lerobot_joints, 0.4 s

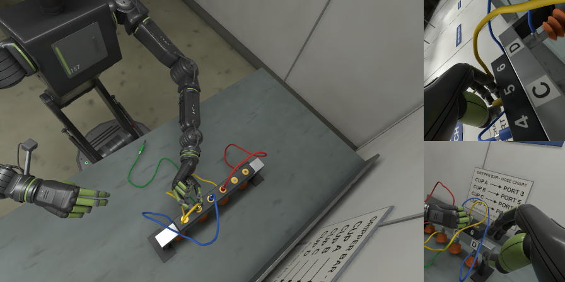R joints 117 87 -123 118 -94 6 -157, 500 -272 238, 47 53 -71, 78 14 62, 26, tips 15 26 125, 24 67 125, 7 67 125, -10 40 66, -21 39 59. L joints 63 9 -68 60 -8 6 -22, 703 -104 182, 97 -25 3, 26 97 -5, 6, tips 9 -37 123, 24 -59 125, 3 -57 126, -10 -43 56, -22 -42 51. Torso joints 421. Base. Camera 782 -275 919, -22 44 -87, 76 64 12
{"right_j1.pos": 117.5, "right_j2.pos": 86.7, "right_j3.pos": -122.9, "right_j4.pos": 118.5, "right_j5.pos": -93.5, "right_j6.pos": 5.7, "right_j7.pos": -156.9, "right_grip.pos": 27, "right_thumb_x.pos": 15.1, "right_thumb_y.pos": 26.4, "right_thumb_z.pos": 124.6, "right_index_x.pos": 24.1, "right_index_y.pos": 66.9, "right_index_z.pos": 125.3, "right_middle_x.pos": 6.6, "right_middle_y.pos": 67.2, "right_middle_z.pos": 125.4, "right_ring_x.pos": -10.0, "right_ring_y.pos": 40.1, "right_ring_z.pos": 65.9, "right_little_x.pos": -21.4, "right_little_y.pos": 38.7, "right_little_z.pos": 59.3, "left_j1.pos": 63.4, "left_j2.pos": 8.7, "left_j3.pos": -68.4, "left_j4.pos": 59.9, "left_j5.pos": -8.1, "left_j6.pos": 6.2, "left_j7.pos": -21.5, "left_grip.pos": 6, "left_thumb_x.pos": 9.5, "left_thumb_y.pos": -37.1, "left_thumb_z.pos": 123.4, "left_index_x.pos": 23.9, "left_index_y.pos": -59.3, "left_index_z.pos": 125.3, "left_middle_x.pos": 2.6, "left_middle_y.pos": -57.2, "left_middle_z.pos": 125.7, "left_ring_x.pos": -9.8, "left_ring_y.pos": -42.9, "left_ring_z.pos": 56.1, "left_little_x.pos": -21.7, "left_little_y.pos": -41.7, "left_little_z.pos": 50.8, "t1.pos": 420.6, "forward.pos": 0.0, "left.pos": 0.0, "turn_left.pos": 0.0}

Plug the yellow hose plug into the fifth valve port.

{"right_j1.pos": 117.4, "right_j2.pos": 86.5, "right_j3.pos": -122.9, "right_j4.pos": 118.2, "right_j5.pos": -93.1, "right_j6.pos": 5.6, "right_j7.pos": -157.2, "right_grip.pos": 27, "right_thumb_x.pos": 15.2, "right_thumb_y.pos": 26.3, "right_thumb_z.pos": 124.5, "right_index_x.pos": 24.1, "right_index_y.pos": 67.0, "right_index_z.pos": 125.2, "right_middle_x.pos": 6.6, "right_middle_y.pos": 67.9, "right_middle_z.pos": 125.3, "right_ring_x.pos": -10.0, "right_ring_y.pos": 40.0, "right_ring_z.pos": 65.9, "right_little_x.pos": -21.1, "right_little_y.pos": 38.7, "right_little_z.pos": 59.3, "left_j1.pos": 62.5, "left_j2.pos": 8.3, "left_j3.pos": -68.2, "left_j4.pos": 58.3, "left_j5.pos": -8.4, "left_j6.pos": 6.8, "left_j7.pos": -22.0, "left_grip.pos": 0, "left_thumb_x.pos": 18.7, "left_thumb_y.pos": -68.4, "left_thumb_z.pos": 108.6, "left_index_x.pos": 21.0, "left_index_y.pos": -44.0, "left_index_z.pos": 119.1, "left_middle_x.pos": 5.1, "left_middle_y.pos": -40.0, "left_middle_z.pos": 116.6, "left_ring_x.pos": -10.0, "left_ring_y.pos": -42.8, "left_ring_z.pos": 56.0, "left_little_x.pos": -21.1, "left_little_y.pos": -40.9, "left_little_z.pos": 51.5, "t1.pos": 420.3, "forward.pos": 0.1, "left.pos": 0.0, "turn_left.pos": 0.0}
